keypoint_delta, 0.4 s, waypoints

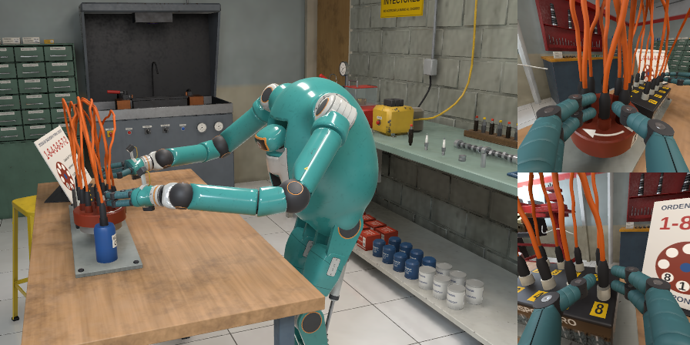R -554 473 1853, -82 12 -56, -57 -2 82, 20, tips 0 -19 145, 12 18 146, -12 17 146. L -422 442 1491, -90 11 41, 42 2 91, 21, tips 0 20 145, 12 -18 146, -12 -18 146. Base. Camera 595, 0 25 97, 100 1 0

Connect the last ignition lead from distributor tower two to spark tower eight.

R553478528500503500497503509t500499501i500501500m500502501 L560483494494502492495502482t500501500i500499500m500499501 B500500500
